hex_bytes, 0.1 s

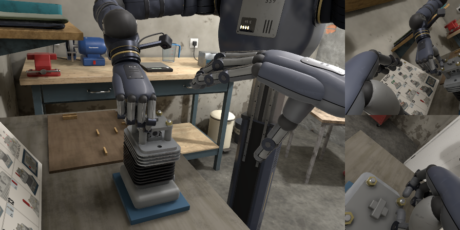R -50 233 500, 0 100 0, 44 0 -90, 11, tips 17 29 106, 17 66 108, 7 43 74, -10 40 66, -22 39 59. L 90 120 320, -51 76 40, 60 65 -47, 96, tips 15 12 123, 21 -106 124, 4 -107 125, -13 -107 121, -28 -103 103. Base. Camera 1286, 3 36 93, 100 -7 0

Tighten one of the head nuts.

8057FF8027FF7FB626E2E800800800800800800800800800800800800800800800800800800800800800000800800800800800800800800800800800800800800800800800800
